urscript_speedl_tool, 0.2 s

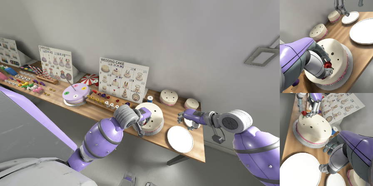R 247 498 214, 0 100 0, -64 0 77, 38, tips 15 21 124, 24 73 125, 6 73 125, -10 40 66. L 26 518 235, -1 100 -1, -67 -1 -74, 18, tips 15 -29 124, 23 -62 125, 7 -62 125, -10 -43 56. Base. Head 20 48. Camera 635, 0 74 67, 100 0 0

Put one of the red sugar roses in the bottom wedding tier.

speedl(in_tool([0.000, 0.000, 0.000, 0.00, 0.00, 0.00]), a=5) # right
rq_move(154) # right
set_thumb([0.000, 0.000, 0.000]) # right
set_index([0.000, 0.000, 0.000]) # right
set_middle([0.000, 0.000, 0.000]) # right
set_ring([0.000, 0.000, 0.000]) # right
speedl(in_tool([0.000, 0.001, 0.013, -0.07, 0.03, 0.00]), a=5) # left
rq_move(246) # left
set_thumb([0.000, 0.000, 0.000]) # left
set_index([0.000, 0.000, 0.000]) # left
set_middle([0.000, 0.000, 0.000]) # left
set_ring([0.000, 0.000, 0.000]) # left
set_base([0.000, 0.000, 0.00])
set_head([0.00, 0.00])
